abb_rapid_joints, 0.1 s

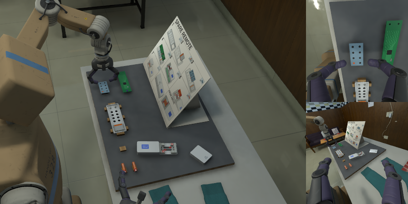R joints 11 68 14 142 -49 10 -167, 358 -195 1061, 49 82 -31, 80 -56 -21, 126, tips 0 -74 146, 0 74 147. L joints 127 63 -136 102 -72 11 -56, 354 470 860, 1 0 -100, 100 0 1, 48, tips 0 33 131, 0 -32 132. Torso joints 437. Base. Camera 176 -723 2006, 23 65 -73, 96 -28 5
T_ROB_R: MoveAbsJ [10.6,68.1,14.2,142.0,-48.8,9.9,-166.7], vmax, fine, tool0;
T_ROB_R: g_MoveTo 126.1;
T_ROB_R: Set_thumb [0.0,-74.4,146.1];
T_ROB_R: Set_index [0.0,73.6,146.7];
T_ROB_L: MoveAbsJ [126.9,63.1,-136.3,101.6,-72.3,11.4,-55.6], vmax, fine, tool0;
T_ROB_L: g_MoveTo 48.3;
T_ROB_L: Set_thumb [0.0,32.8,131.0];
T_ROB_L: Set_index [0.0,-32.2,131.6];
Set_torso [437.0];
Set_base [0.0,0.0,0.0];

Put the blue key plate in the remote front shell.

T_ROB_R: MoveAbsJ [10.6,68.0,14.1,142.0,-48.8,9.9,-166.8], vmax, fine, tool0;
T_ROB_L: MoveAbsJ [120.9,63.5,-133.3,100.3,-71.1,9.1,-56.2], vmax, fine, tool0;
T_ROB_L: Set_thumb [0.0,33.1,130.6];
T_ROB_L: Set_index [0.0,-32.1,131.7];
